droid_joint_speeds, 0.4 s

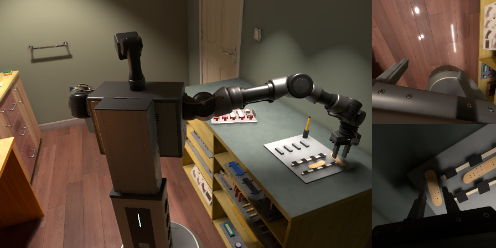R joints 139 71 110 49 37 51 116, 161 -888 892, 0 0 -100, -18 98 0, 36. L joints 74 36 -94 79 -74 -10 132, 550 313 734, 0 0 -100, 0 -100 0, 110. Torso joints 695. Camera -863 -307 1650, 85 11 -51, 11 -99 -4

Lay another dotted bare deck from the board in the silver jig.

[-0.14, 0.04, 0.15, 0.00, -0.06, -0.05, -0.04, 0.67, 0.00, 0.00, 0.00, 0.00, 0.00, 0.00, 0.00, 0.00, 0.000]
